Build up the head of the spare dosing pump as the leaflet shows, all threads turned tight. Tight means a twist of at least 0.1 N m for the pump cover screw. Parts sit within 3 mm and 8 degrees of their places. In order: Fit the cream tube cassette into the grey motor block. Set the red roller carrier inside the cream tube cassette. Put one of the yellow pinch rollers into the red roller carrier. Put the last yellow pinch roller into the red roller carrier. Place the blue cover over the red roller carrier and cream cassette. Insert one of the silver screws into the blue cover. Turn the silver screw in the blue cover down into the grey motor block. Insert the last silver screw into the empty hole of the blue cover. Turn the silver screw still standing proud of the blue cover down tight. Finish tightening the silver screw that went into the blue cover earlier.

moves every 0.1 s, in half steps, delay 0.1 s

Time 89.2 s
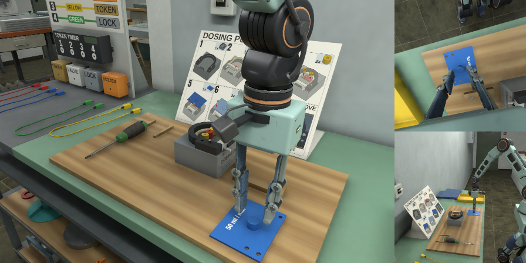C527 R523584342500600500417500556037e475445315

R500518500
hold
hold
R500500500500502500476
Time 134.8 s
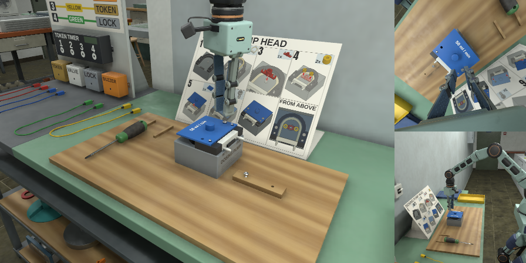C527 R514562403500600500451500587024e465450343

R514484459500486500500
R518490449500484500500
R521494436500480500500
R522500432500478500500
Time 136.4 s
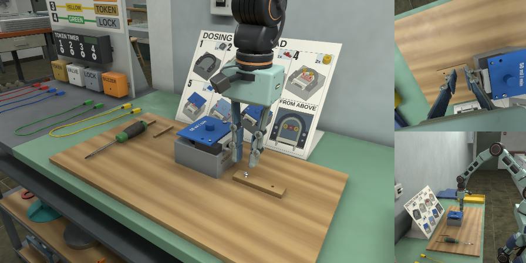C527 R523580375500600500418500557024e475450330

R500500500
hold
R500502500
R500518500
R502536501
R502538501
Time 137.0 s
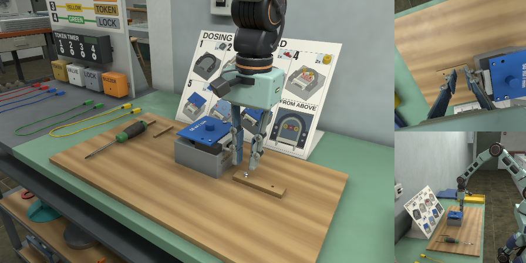C527 R523581375500600500418500557024e476451331

R500530500
R500516500
hold
hold
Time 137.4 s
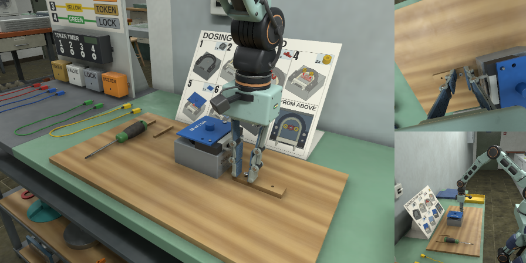C527 R524588375500600500418500557024e478455332

R500500500500500500476
hold
hold
hold
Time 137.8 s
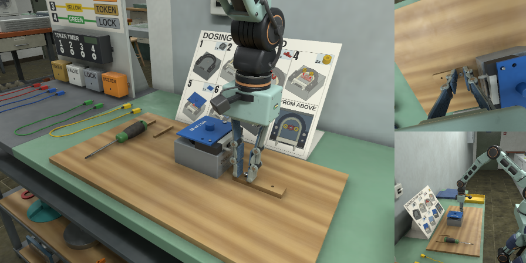C527 R524588375500600500418500557014e478455332

hold
hold
hold
hold
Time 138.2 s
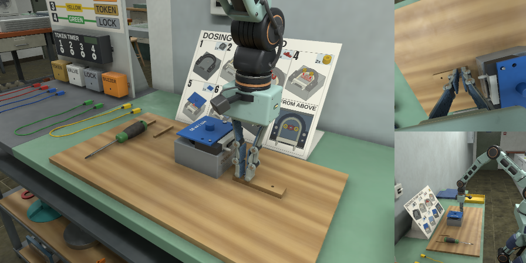C527 R524588375500600500418500557009e478455332

R500480500
R500456500500502500500
R498428499500512500500
R498414499500522500500
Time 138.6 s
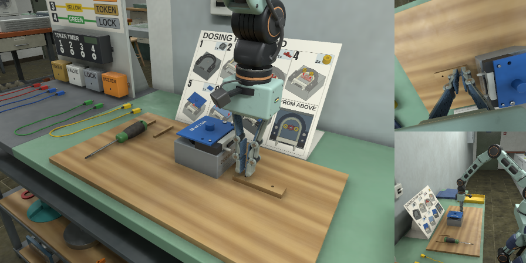C527 R524583375500600500418500558009e476452331

R499418502500526500500
R497430503499524502500
R492446503499520502500
R486458507500516500500
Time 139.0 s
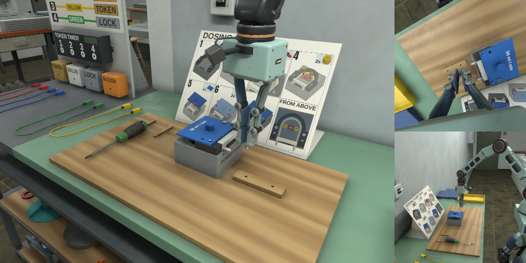C527 R523566375500600500430500571009e469444328

R478470510500514500500
R471480512500514500500
R463490515500516500500
R456498520500518500500
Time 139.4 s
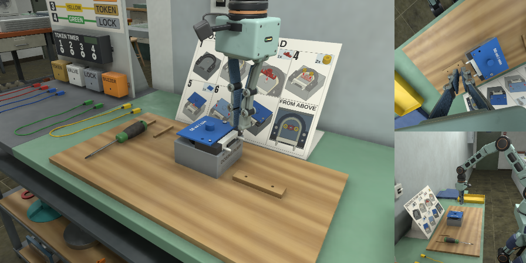C527 R519559377500600500438500579009e463440328

R442508527499522502500
R433514532500526503500
R437516527500520500500e478492510
R450512520500510500500
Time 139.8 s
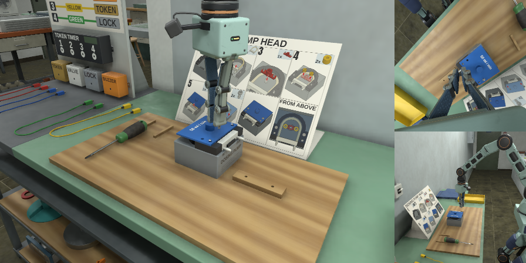C527 R506560382500600500453500588009e457438331

R474506512502504501500
hold
R500500500
hold
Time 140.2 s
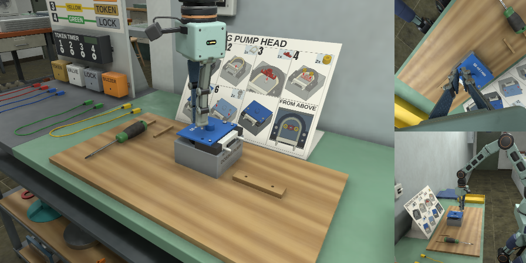C527 R500561385500600500457500590009e455437331

R500504500
R500516500
R500530500
R502530501
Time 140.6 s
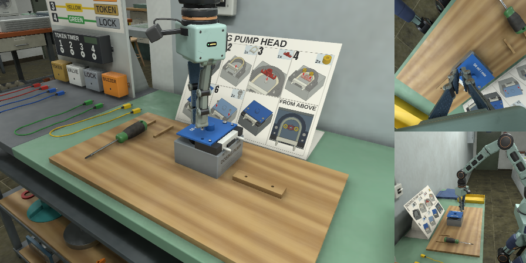C527 R500563385500600500457500590009e455438332

R500522500
R500514500
R500514500
R500514500
